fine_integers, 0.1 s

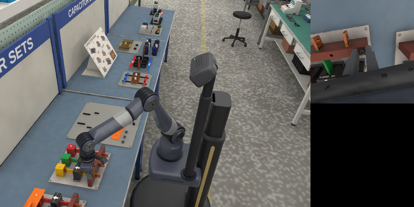R 432 369 882, -1 -2 -100, -12 99 -2, 17. Base. Camera 87 1188 1945, 6 -81 -58, -99 -13 8
43239,36875,88208,1938,-31258,298,1657,0,0,0

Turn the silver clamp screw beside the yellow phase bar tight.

43204,36833,88235,8401,-30193,201,0,7,0,0
